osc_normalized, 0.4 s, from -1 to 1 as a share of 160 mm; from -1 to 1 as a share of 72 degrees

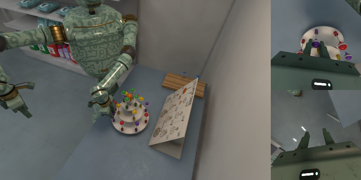R 497 -428 304, 0 2 -100, 92 40 1, 45. L 532 -43 121, 7 22 -97, -87 49 5, 25. Base. Camera 1037 -93 892, -62 24 -74, 35 94 1

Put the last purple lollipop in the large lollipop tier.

[0.000, 0.000, 0.000, 0.000, 0.000, 0.000, 0.17, -0.005, 0.000, -0.003, 0.000, 0.000, 0.000, 0.25, 0.000, 0.000, 0.000]
